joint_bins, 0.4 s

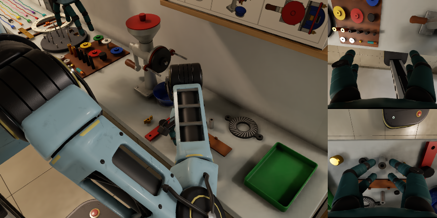R joints 6 50 -24 124 -131 101 137, 360 -257 27, 0 0 -100, 10 99 0, 27, tips 19 -21 131, 19 22 131, -19 21 131, -19 -21 131. L joints 90 65 -80 117 95 -99 142, 417 253 223, 0 0 -100, 0 -100 0, 112, tips 19 66 131, 19 -66 131, -19 -66 131, -19 66 131. Torso joints 703. Base. Camera -2 -539 595, 52 51 -69, 64 -76 -8

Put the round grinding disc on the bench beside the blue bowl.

130 132 143 136 148 134 129 138 128 113 128 128 143 128 128 144 128 128 112 128 128 128 128 128 128 128 128 255 128 128 128 128 128 128 128 128 128 128 128 128 128 128 128 128
